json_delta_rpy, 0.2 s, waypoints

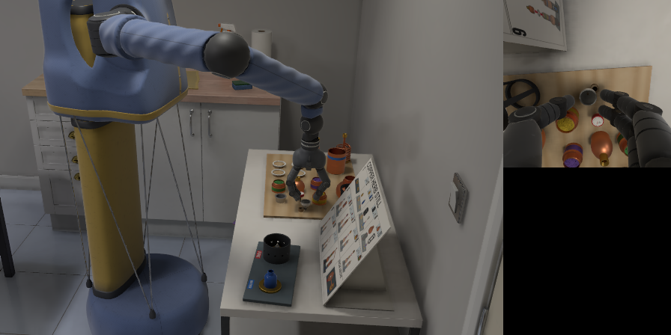R 739 -150 70, 0 0 -100, -99 -14 0, 42, tips 0 -33 177, 15 31 178, -15 31 178. Base. Camera 1086 -1845 994, -28 86 -43, 95 32 2

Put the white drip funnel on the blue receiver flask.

{"arm": {"position": {"x": 0.2, "y": -0.3, "z": -15.0}, "rotation": {"roll": 0.0, "pitch": -0.1, "yaw": 0.0}, "thumb": {"thumb_x": 0.0, "thumb_y": 0.4, "thumb_z": 0.1}, "index": {"index_x": 0.0, "index_y": 0.4, "index_z": 0.1}, "middle": {"middle_x": 0.0, "middle_y": 0.4, "middle_z": 0.1}}, "base": {"forward": 0.0, "left": 0.1, "turn_left": 0.0}}
